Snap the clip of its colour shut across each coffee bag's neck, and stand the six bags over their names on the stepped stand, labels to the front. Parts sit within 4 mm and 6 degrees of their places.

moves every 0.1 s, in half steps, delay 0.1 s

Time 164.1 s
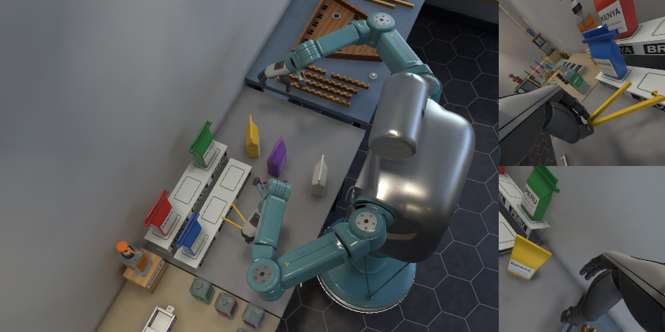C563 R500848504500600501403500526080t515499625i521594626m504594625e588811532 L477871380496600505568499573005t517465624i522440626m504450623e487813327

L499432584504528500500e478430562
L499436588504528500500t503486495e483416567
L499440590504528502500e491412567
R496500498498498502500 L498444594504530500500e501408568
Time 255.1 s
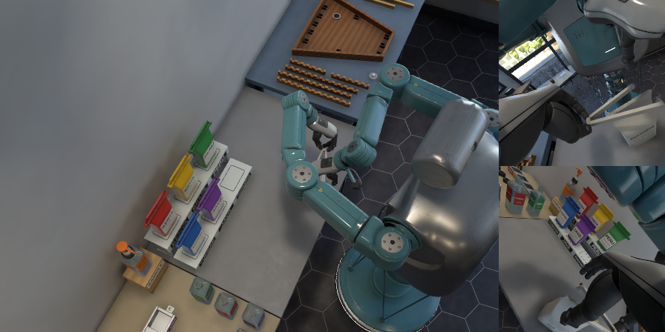C563 R533854412500600500402500518078t515501625i521593626m504593625e591807474 L540860447499598481400501509003t514462623i521437625m504451623e517810393

R500506500 L498532500
R500512500 L498532500
R502522500 L498526496500498500500
R502532500 L497518490500496500500t505489497i499513496
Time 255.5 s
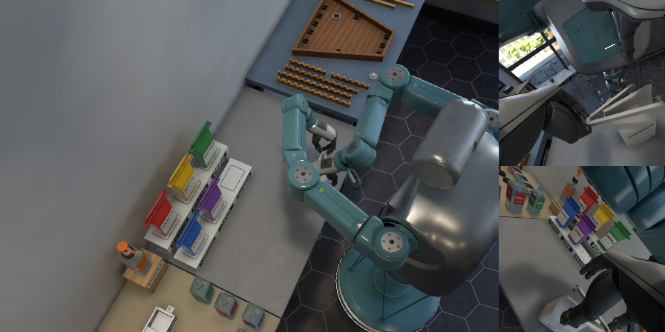C563 R533856412500600500402500518078t515501625i521593626m504593625e591809474 L540867447499598480400501509003t514462623i521437625m504451623e518813393

R502536500 L494510481500494500500e478498478
R500538500 L493504475500494500500
R500538502 L494500479500494500500
R500536500 L498500484t502487496
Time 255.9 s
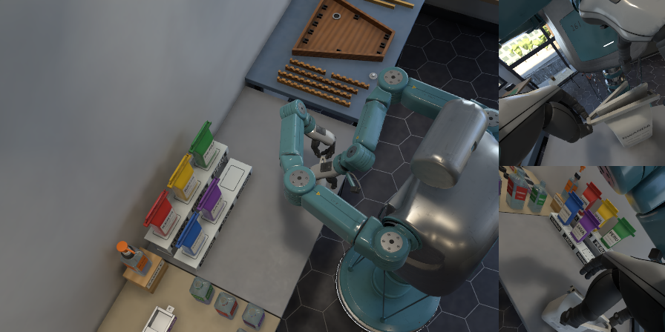C563 R534863412500600500402500518078t515501625i521593626m504593625e592813474 L539868443500598480400501505004t516463624i520438625m504452623e513813388

R500528500
R500518500
L500500500
hold
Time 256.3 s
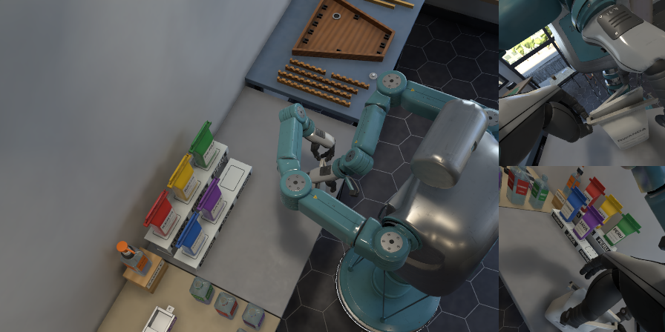C563 R534869412500600500402500518078t515501625i521593626m504593625e592816474 L538868442500598480400501504003t515463624i520438625m504452623e512813386

R500500500
Re500492502
hold
R500500500500498500500
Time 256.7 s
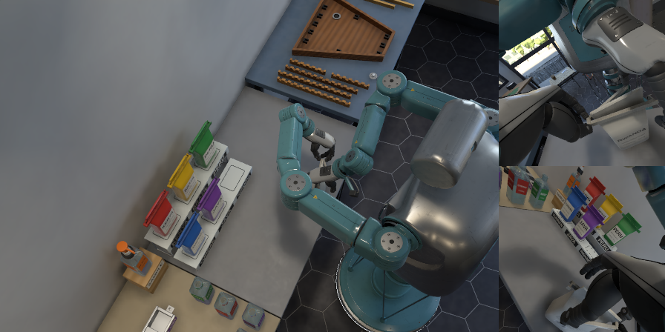C563 R534868413500600500402500518078t515501625i521593626m504593625e592815474 L538868442500598480400501504003t515463624i520438625m504452623e512813387

hold
hold
hold
L500500500498502500500t501488496
L500500500496504498500
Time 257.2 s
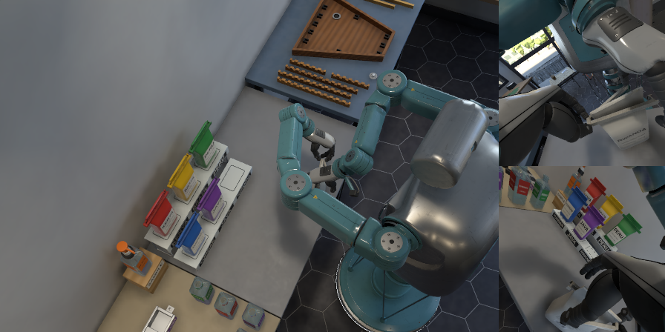C563 R534869412500600500401500517078t515501625i521593626m504593625e592815474 L538868442500598480400501504003t515463624i520438625m504452623e512813387

L500502502494506497500
L500502502494508497500
L502500502494510497500
L502500500492510497500
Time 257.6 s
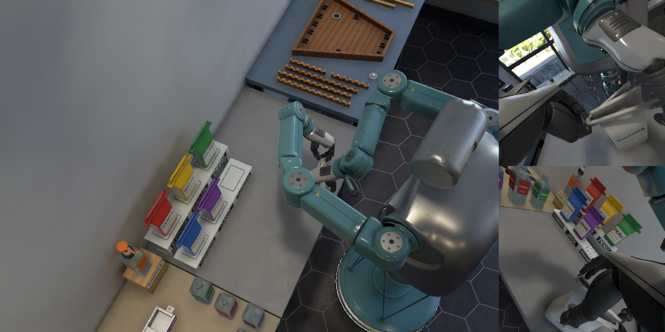C563 R534869413500600500402500517078t515501625i521593626m504593625e592815474 L538869442501597476400503509003t514463624i520438625m504452623e515814390

L502502502492510499500
L502502502492508499500
L502500500494508499500
L502500500496506500500
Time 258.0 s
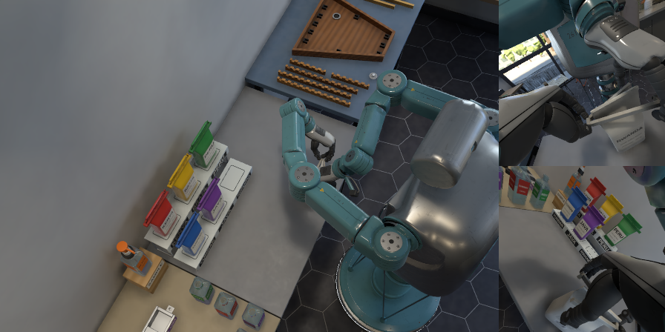C563 R534869413500600500402500517078t515501625i521593626m504593625e592815474 L539869442501596471401505516003t514463624i520438625m504452623e520815395

L500500500498504500500
hold
hold
R500500500500502500500t500502500i500499500m500497500
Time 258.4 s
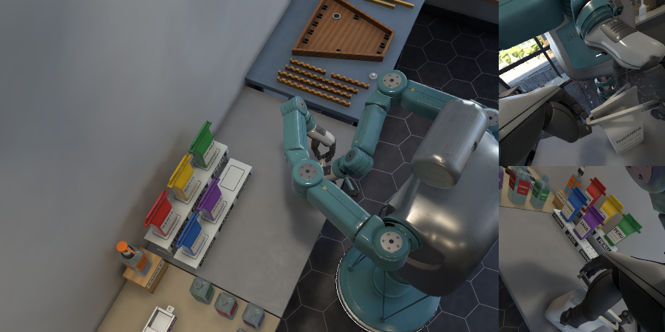C563 R534869413500600500402500517078t515501625i521593626m504593625e592815474 L539869442500595470402506517003t514463624i520438625m504452623e521815396

Rt500504500i500497500m500495500
R500500500500502500500 L500500500500498500500
R500500498500502500500t500504500i500497500m500495500 L498500500500496500500
Rt500504500i500497500m500495500 L498500500500494500500
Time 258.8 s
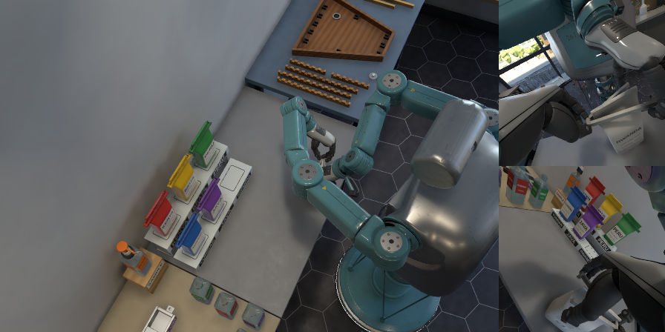C563 R534869413500600500402500519070t515504625i521591626m505588625e592815474 L539869442501595470401506516003t514463624i520438625m504452623e520815395

Rt500504500i500497500m500495500 L500500500502494500500
Rt500504500i500497500m500495500 L500500500502492500500
Rt500504500i500497500m500495500 L500498500502490500500
Rt500504500i500496500m500495500 L498498500502490500500
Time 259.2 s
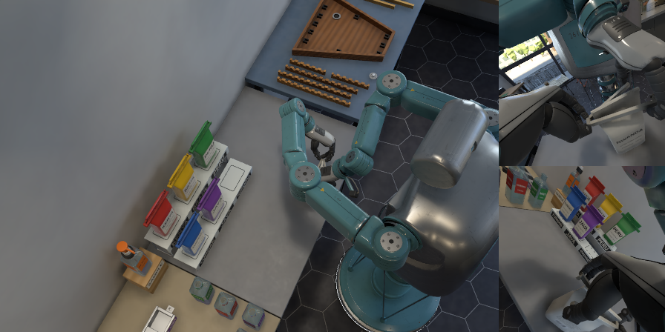C563 R534869412500600500402500519061t515509625i521587626m505582625e591815473 L539869442502596471401505510003t514463624i520438625m504452623e518815393

Rt500504500m500495500 L498500500502490500500
Rt500504500i500496500m500495500 L498500498502488500500
Rt500504500i500496500m500495500 L500500498502488500500
Rt500504500i500496500m499495500 L500500498502490500500
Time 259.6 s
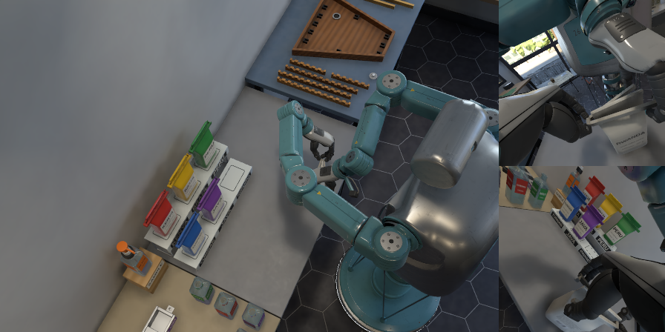C563 R534869412500600500402500519050t515514625i521582626m505576625e591815473 L539869442504596473400505502003t514463624i520438625m504452623e515815390

Rt500504500i500496500m499495500 L500500500502490500500
Rt500504500i500495500m500495500 L498500500502490500500
Rt500504500i500495500m500495500 L498498500502492500500
Rt500504500i500495500m500495500
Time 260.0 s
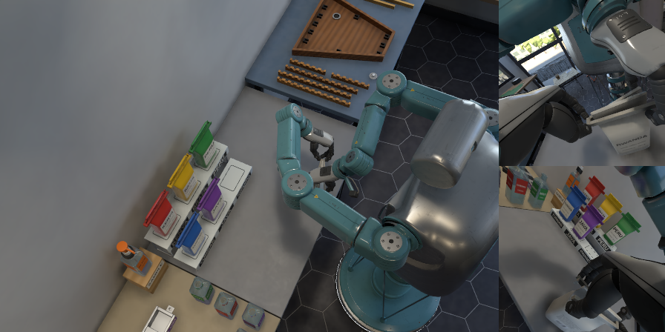C563 R534869412500600500402500519042t515518625i521577626m504570625e591815473 L538869442505596474400505496003t514463624i520438625m504452623e513815387

Rt500504500i500494500m500495500 L500500500500496502500
Rt500505500i500494500m500495500 Le496492496
Rt500505500i500494500m500495500 L500500498500498500500
Rt500505500i500494500m500494500 L500500500
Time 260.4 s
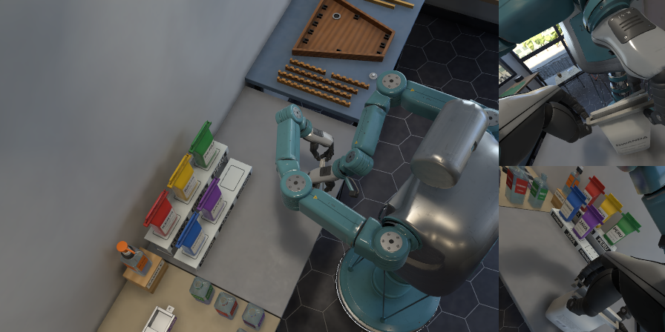C563 R534869412500600500402500519030t515523625i521570626m504565626e591815474 L538868442505597474400504494003t514463624i520438625m504452623e512814387

R500500500t500505500i500494500m500494500
Rt500505500i500493500m500497500
Rt500500499i500493500m500500499
Ri500493499
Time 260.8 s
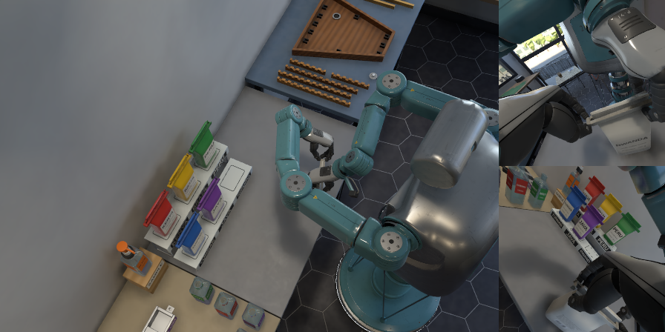C563 R534869412500600500402500519021t515526625i521563626m504562626e591815474 L538869442506597475400504494003t514463624i520438625m504452623e512814387

Ri500493499
Rt500508499i500496499m500497499
Rt502523495i499490496m500493498
Rt504536487i499482492m501488496
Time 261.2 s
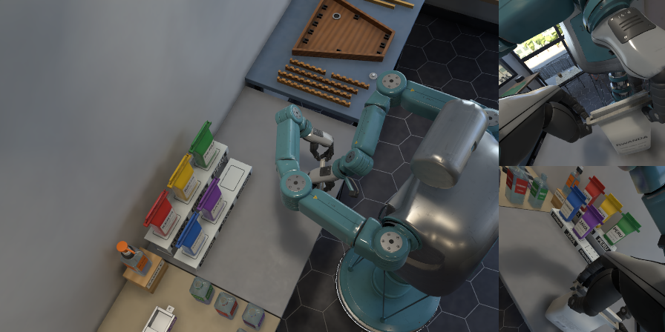C563 R534869412500600500402500519017t515528624i521559625m504560625e591815474 L538869442506597475400504494003t514463624i520438625m504452623e512814387

Rt505539482i499476488m501487494
Rt504535483m501487494
Rt502524488i499482491m500486493
Rt501516493i500487495m500487494
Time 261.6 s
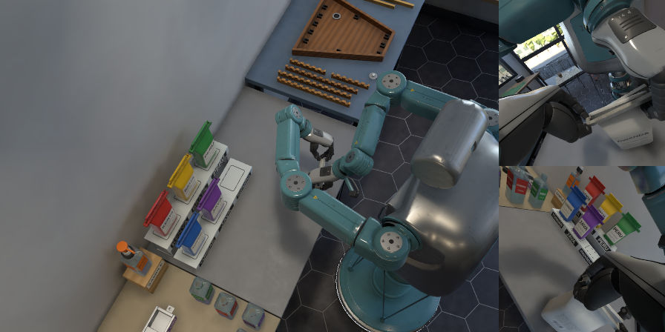C563 R534869412500600500402500519000t516542620i519550622m504556624e591815473 L538869442506597475400504494003t514463624i520438625m504452623e512814387

Rt502512496i501490497m501490496
Rt502515494i501490496
R500500502t503520491i502487494m501491495
Ri500489494
